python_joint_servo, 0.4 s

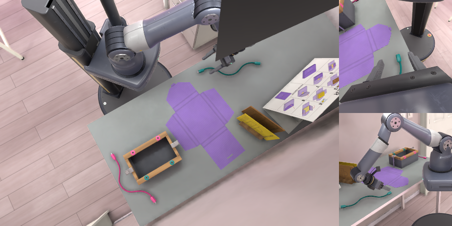R joints -28 66 68 -12 92 -12, 419 141 70, -53 -52 -68, -70 71 0, 70. Torso joints 496. Camera 396 -321 1142, -7 16 -99, 94 35 -1
arm.servo_j([-0.494, 1.152, 1.195, -0.207, 1.600, -0.203])
arm.gripper.move(0.070)
torso.move(0.496)

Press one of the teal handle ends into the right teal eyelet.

arm.servo_j([-0.495, 1.150, 1.202, -0.207, 1.596, -0.201])
arm.gripper.move(0.038)
